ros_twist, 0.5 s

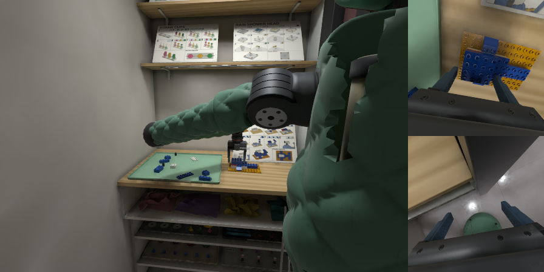R 423 -61 24, 34 0 -94, 0 -100 0, 110. L 664 430 53, -1 0 -100, 16 -99 0, 80. Base. Camera -505 241 472, 92 31 -22, 32 -95 0

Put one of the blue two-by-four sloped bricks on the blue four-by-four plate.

right_twist: {linear: {x: 0.000, y: 0.000, z: 0.000}, angular: {x: 0.00, y: 0.00, z: 0.00}}
right_gripper: {position: 0.110}
left_twist: {linear: {x: -0.080, y: 0.046, z: 0.054}, angular: {x: 0.00, y: 0.00, z: -0.06}}
left_gripper: {position: 0.080}
cmd_vel: {linear: {x: 0.000, y: 0.000}, angular: {z: 0.000}}
